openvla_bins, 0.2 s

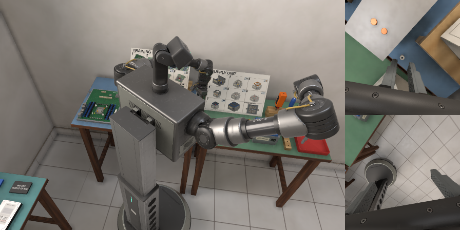R 540 84 1141, -5 69 73, 74 51 -43, 110. L 180 -109 1784, -14 71 69, -38 -68 62, 22. Base. Camera 2129, 4 -69 -73

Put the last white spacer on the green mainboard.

128 128 128 128 128 128 255 127 136 136 128 128 128 51 128 128 128
